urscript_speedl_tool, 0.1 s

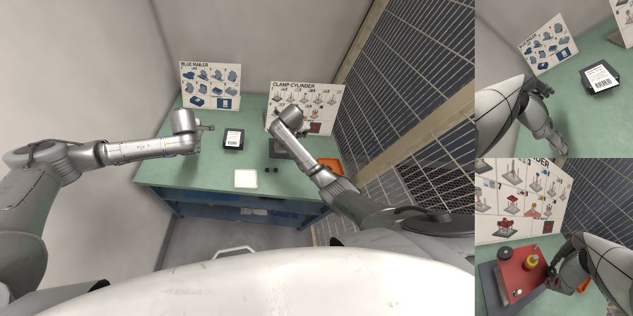R 300 618 565, 0 100 0, 87 0 49, 14, tips 15 29 134, 17 70 136, 7 48 73, -11 44 65. L -173 548 493, 0 100 0, 16 0 -99, 104, tips 9 10 133, 25 -112 135, 6 -113 135, -11 -113 131. Base. Camera 756, 0 82 58, 100 0 0

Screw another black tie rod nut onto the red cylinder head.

speedl(in_tool([0.000, 0.000, 0.000, 0.00, 0.00, -0.35]), a=5) # right
rq_move(212) # right
set_thumb([0.000, 0.000, 0.000]) # right
set_index([0.000, 0.000, 0.000]) # right
set_middle([0.000, 0.000, 0.010]) # right
set_ring([0.000, 0.003, 0.016]) # right
speedl(in_tool([0.000, 0.000, 0.000, 0.00, 0.00, 0.00]), a=5) # left
rq_move(0) # left
set_thumb([0.000, 0.000, 0.000]) # left
set_index([0.000, 0.000, 0.000]) # left
set_middle([0.000, 0.000, 0.000]) # left
set_ring([0.000, 0.000, 0.000]) # left
set_base([0.000, 0.000, 0.00])
